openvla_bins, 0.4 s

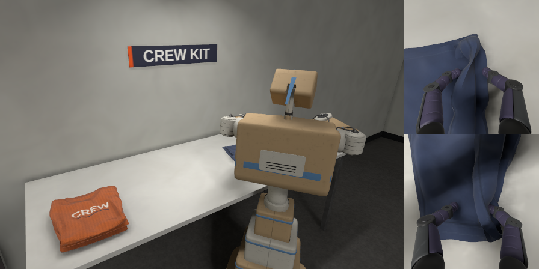R 407 198 1675, -31 72 62, 94 14 32, 50, tips 0 -34 146, 0 32 146. L 390 78 1948, -16 46 87, 97 -10 23, 40, tips 0 28 146, 0 -28 147. Base. Camera 1633, 1 -93 -37

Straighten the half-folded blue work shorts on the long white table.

126 128 128 128 128 127 106 128 128 128 128 128 128 126 128 127 128 128 128 80 128 128 128 128 128 128 132 120 128
